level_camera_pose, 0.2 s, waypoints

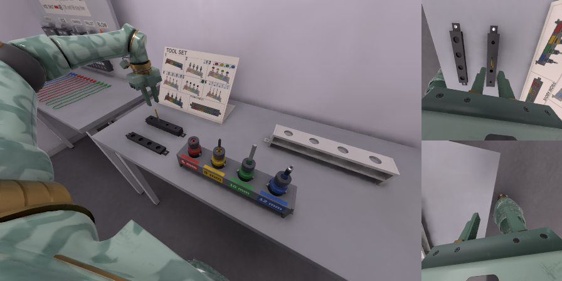R 460 259 -78, 0 100 0, -9 0 -100, 55. L -247 311 536, 0 100 -1, 62 0 78, 26. Base. Head 28 46. Camera 1312, 0 72 70, 100 0 0
R615565231500600500491500400055 L438578384500600499562500578026 B500500500 E500500

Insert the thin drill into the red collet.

L438578384500600500563500578026 E499500
